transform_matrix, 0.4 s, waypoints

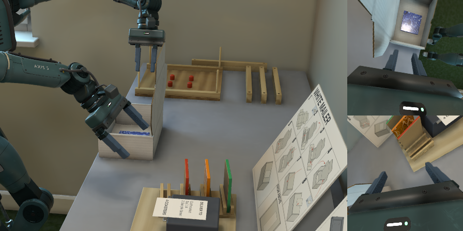R 557 -280 950, 69 1 -72, -27 -92 -27, 104. L 517 166 982, 0 -41 -91, -100 0 0, 36. Base. Camera 778 -1554 1575, -9 91 -40, 99 11 2
right matrix: 0.670 -0.273 0.690 0.557 -0.386 -0.923 0.009 -0.280 0.634 -0.272 -0.724 0.950; gripper: 0.104
left matrix: 0.006 -1.000 -0.002 0.517 -0.910 -0.004 -0.414 0.166 0.414 0.005 -0.910 0.982; gripper: 0.036
base: 0.000 0.000 0.000

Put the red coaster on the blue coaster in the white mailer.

right matrix: 0.518 0.033 0.855 0.630 -0.037 -0.997 0.061 -0.336 0.854 -0.063 -0.516 0.931
left matrix: 0.006 -1.000 -0.003 0.518 -0.910 -0.004 -0.414 0.167 0.414 0.005 -0.910 0.982
